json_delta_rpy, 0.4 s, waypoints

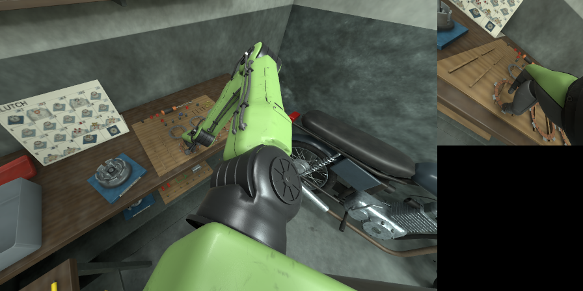R 394 -419 60, 9 -5 -99, 90 -42 10, 15, tips 15 26 124, 15 67 125, 6 43 75, -10 40 66. Base. Head -66 52. Camera 80 -69 652, 25 -56 -79, -91 -41 0

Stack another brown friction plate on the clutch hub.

{"arm": {"position": {"x": -13.9, "y": -8.2, "z": -12.4}, "rotation": {"roll": 0.8, "pitch": 0.7, "yaw": -4.0}, "thumb": {"thumb_x": 0.1, "thumb_y": -0.1, "thumb_z": 0.0}, "index": {"index_x": 0.6, "index_y": -0.1, "index_z": 0.1}, "middle": {"middle_x": -0.1, "middle_y": 0.0, "middle_z": 0.1}, "ring": {"ring_x": -0.3, "ring_y": 0.0, "ring_z": 0.7}}}
